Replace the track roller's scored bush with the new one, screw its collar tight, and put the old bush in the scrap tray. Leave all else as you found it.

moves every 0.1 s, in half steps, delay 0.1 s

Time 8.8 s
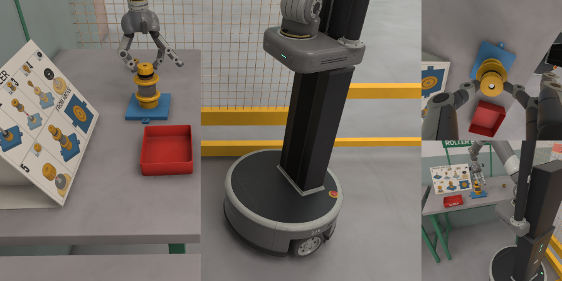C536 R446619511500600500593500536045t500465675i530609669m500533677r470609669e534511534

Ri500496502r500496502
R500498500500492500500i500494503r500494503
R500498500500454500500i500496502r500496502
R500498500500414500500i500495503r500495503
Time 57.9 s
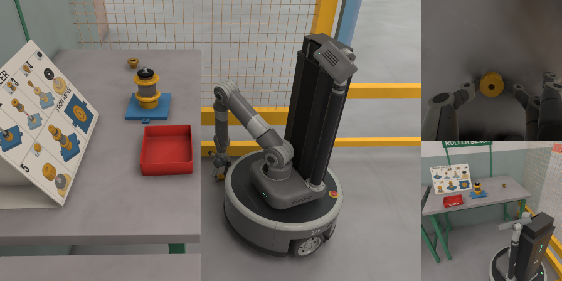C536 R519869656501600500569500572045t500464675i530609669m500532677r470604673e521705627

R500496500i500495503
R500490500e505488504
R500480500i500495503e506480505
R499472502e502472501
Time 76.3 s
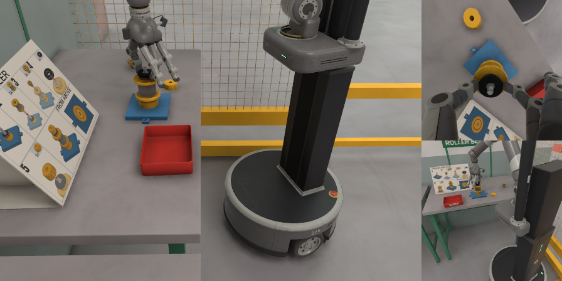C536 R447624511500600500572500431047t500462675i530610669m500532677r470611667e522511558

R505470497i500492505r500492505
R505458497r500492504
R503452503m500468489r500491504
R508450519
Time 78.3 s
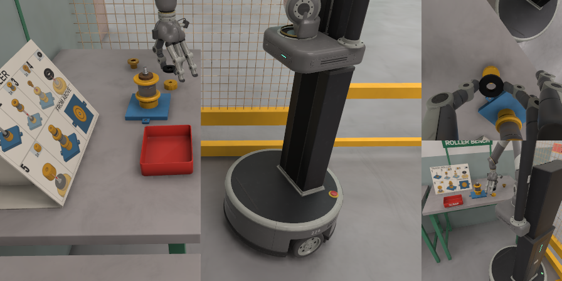C536 R462638550500600500572500431047t500462675i530599675m500533677r470595675e532503573

hold
hold
R500522500
R499544502
R499548502
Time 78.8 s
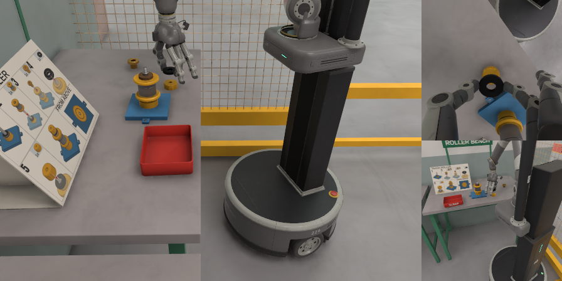C536 R462641550500600500573500431047t500462675i530599675m500533677r470595675e531504573

R500542500
R502530501
R500520500
R500510500
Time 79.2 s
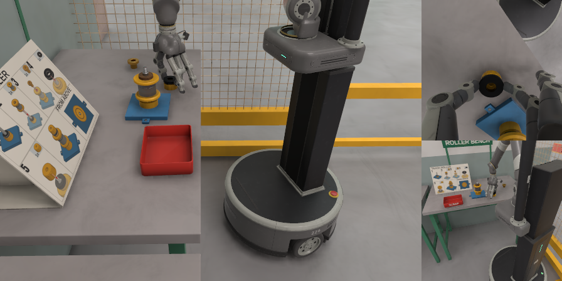C536 R462650550500600500572500431047t500462675i530599675m500533677r470595675e525508573

hold
hold
Rt500519497i500501499m500471492r500501500
Rt500501504i500508495m500491501r500509496
Rt500474508i500517489m500519507r500519490
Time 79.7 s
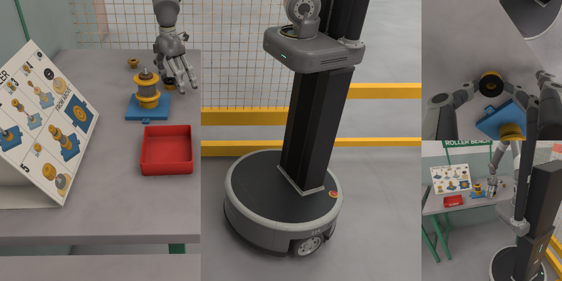C536 R462651550500600500572500431047t500463675i530599675m500533677r470595675e524508573

R500502500t500455503i500520486m500547504r500525484
Rt500451497i500518486m500554498
Rt500465493m500539494r500512490
Rt500483495m500519495
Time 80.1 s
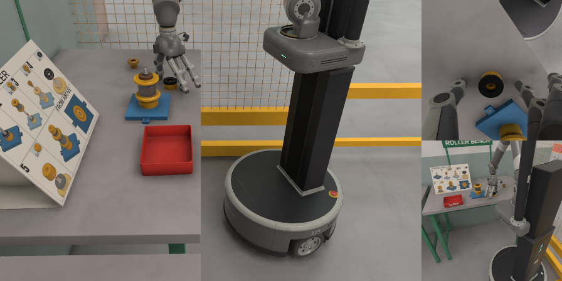C536 R462651550500600500572500431122t500426682i530619662m500572684r470619662e524508573

Rt500492497
hold
R500486500t500505499m500492500
R500464500t500510499m500487500
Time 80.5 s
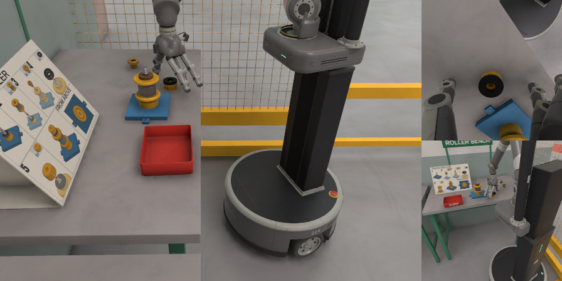C536 R462651550500600500572500431152t500409677i530624657m500591678r470624657e524508573

R499440492t500510499
R492424478t500509499m500491499
R483420460t500507499m500490499
R478426445t500507500m500490500
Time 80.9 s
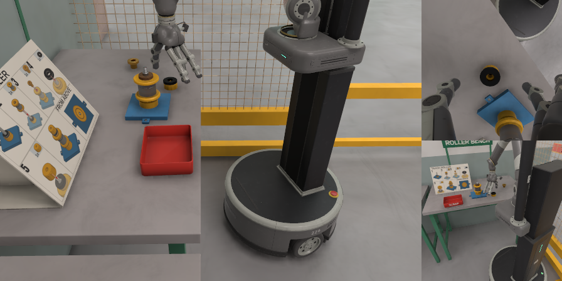C536 R461639548499600500572500431133t500420676i530624657m500577679r470624657e531504573

R474434437t500506500m500489500
R472438430t500507500m500488500
R470442426t500507500m500489500
R470446423t500508500m500489500
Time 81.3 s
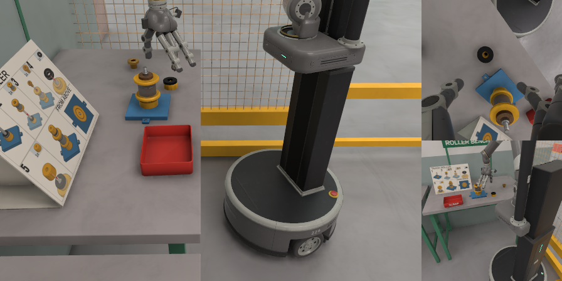C536 R456623534500600500572500431112t500428676i530624657m500563678r470624657e533502569

R470452423t500508500m500488500
R470458426t500509500m500488498
R474474437t500509500m500488493
R480494452t500509499m500489488
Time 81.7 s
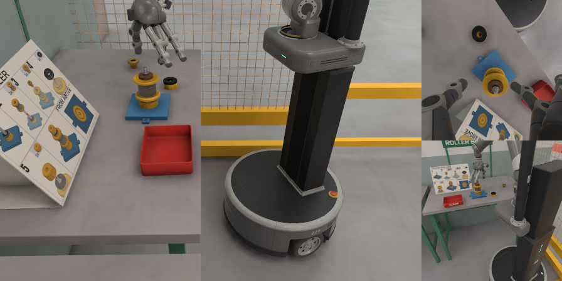C536 R450612518500600500572500431089t500437676i530624657m500549678r470624657e529506562

R487504471t500509500m500495493
Rt500509500m500498495
R498500499t500511494m500500498
Rt500512490
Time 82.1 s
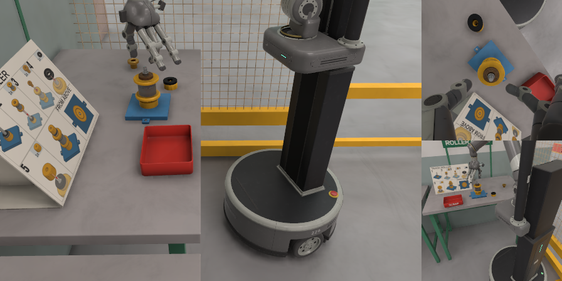C536 R446611510500600500572500431070t500446676i530624657m500539668r470624657e526508559

Rt500509493m500497498
Rt500506503i500497503m500489497r500497503
Rt500501498i500501500m500501500r500501500
Rt500503498i500500501m500498500r500500501
